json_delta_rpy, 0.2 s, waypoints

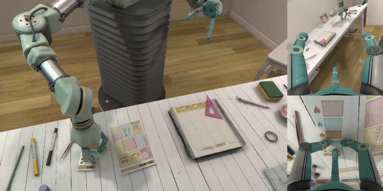R 406 -659 14, 9 -10 -99, 99 15 7, 27, tips 0 -23 144, 21 14 144, -14 8 143. L 427 53 201, 16 -95 -29, -97 -20 12, 142, tips 0 82 147, 71 -41 147, -71 -41 147. Camera 721 -786 632, -41 53 -74, 79 62 1

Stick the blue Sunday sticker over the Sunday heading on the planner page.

{"right": {"position": {"x": -0.1, "y": -1.3, "z": -12.1}, "rotation": {"roll": -0.5, "pitch": -0.2, "yaw": 0.2}, "grip": 0.09, "thumb": {"thumb_x": 0.0, "thumb_y": 5.1, "thumb_z": -0.6}, "index": {"index_x": -10.6, "index_y": -7.7, "index_z": -3.6}, "middle": {"middle_x": 4.0, "middle_y": -2.0, "middle_z": -2.0}}, "left": {"position": {"x": 1.1, "y": -1.0, "z": -0.3}, "rotation": {"roll": 0.1, "pitch": 0.0, "yaw": 0.0}}}
